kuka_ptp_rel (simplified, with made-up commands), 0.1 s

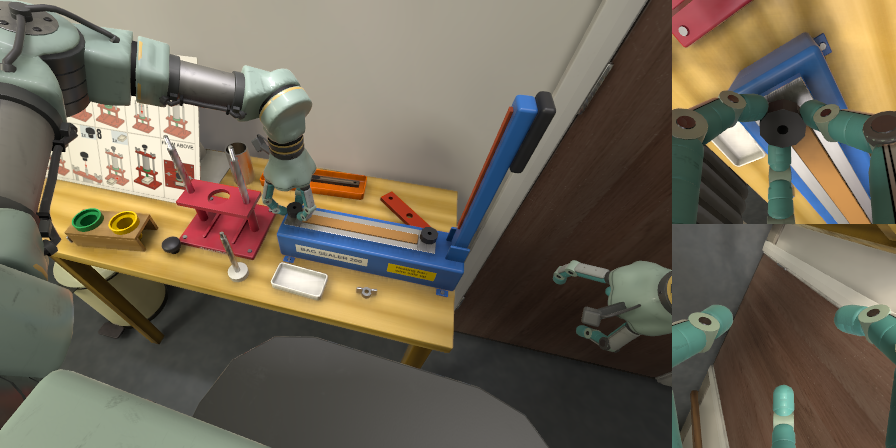R joints 84 69 -97 130 -140 76 -137, 453 -292 988, 40 13 -91, 91 2 41, 80, tips 0 -48 147, 42 24 147, -42 24 147. L joints 103 39 -121 98 -105 78 35, 514 237 973, 0 0 -100, 100 4 0, 27, tips 0 21 146, 22 -9 146, -15 -13 146. Torso joints 444. Base. Head 17 50. Camera 99 21 1475, 61 19 -77, 29 -96 0

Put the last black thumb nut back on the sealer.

R: GRIP(80.4)
L: PTP_REL {A1 0.23, A2 -0.11, A3 -0.37, A4 0.06, A5 0.26, A6 -0.35, A7 -3.49}
L: GRIP(12.3)
